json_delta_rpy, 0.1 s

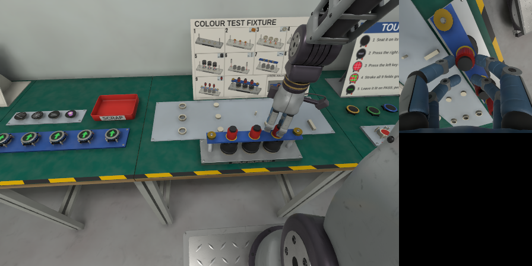R 655 -77 122, 0 -1 -100, -88 47 -1, 28, tips 18 -22 146, 18 21 147, -18 17 145, -18 -16 145. Base. Head -4 51. Camera 298 185 546, 63 -4 -78, -7 -100 0

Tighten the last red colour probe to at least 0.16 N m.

{"arm": {"position": {"x": 1.9, "y": -2.2, "z": -0.2}, "rotation": {"roll": 0.0, "pitch": 0.0, "yaw": -9.1}, "grip": 0.10}}
